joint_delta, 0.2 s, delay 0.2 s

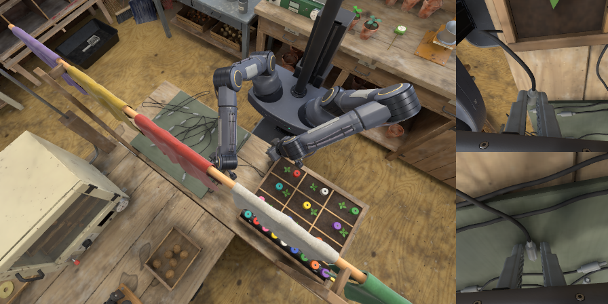R joints -15 62 6 66 -51 82 138, 568 -138 28, -5 -49 -87, 99 -10 0, 20. L joints 9 27 27 109 -7 56 -81, 384 73 112, -18 -39 -90, 96 -26 -8, 11. Torso joints 510. Base. Camera 780 176 1018, -27 -26 -92, -59 80 -5

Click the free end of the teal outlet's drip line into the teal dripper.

R500500500500500499500480 L500500500500500500500490
